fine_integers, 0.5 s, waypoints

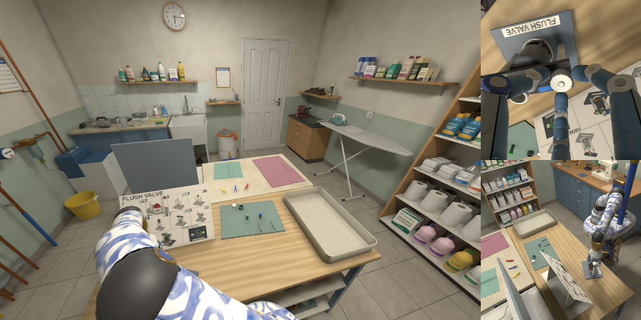R 425 368 978, 0 0 -100, 93 37 0, 31, tips 0 -23 147, 21 11 147, -21 13 147. Base. Camera 27 129 1624, 83 -22 -51, -25 -97 0
42548,36807,97780,-17631,-25995,28,3122,0,-2329,14676,2082,1061,14686,-2064,1256,14725,0,0,0

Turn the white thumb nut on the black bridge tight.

42593,36735,97991,29,-31438,20,3114,0,-2314,14673,2095,1096,14683,-2029,1334,14726,-2,10,0
